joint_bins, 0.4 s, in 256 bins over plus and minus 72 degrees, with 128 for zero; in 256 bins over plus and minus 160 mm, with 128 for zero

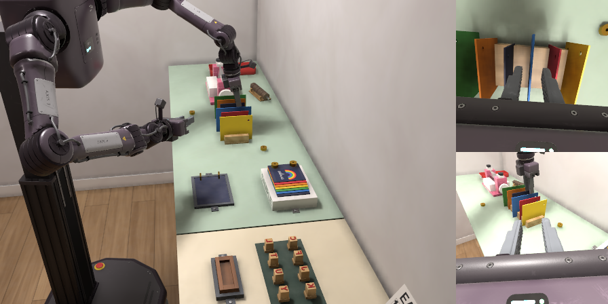R joints 21 50 -73 113 4 6 27, 398 46 244, 41 89 -18, 91 -39 15, 28. L joints 85 53 -119 70 -49 3 -60, 559 421 142, 17 3 -99, 16 -99 0, 28. Torso joints 945. Base. Camera 620 -1291 913, -5 86 -51, 100 5 -2

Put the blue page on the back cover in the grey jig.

128 128 128 128 128 128 128 65 120 123 128 120 134 129 128 65 128 128 128 128
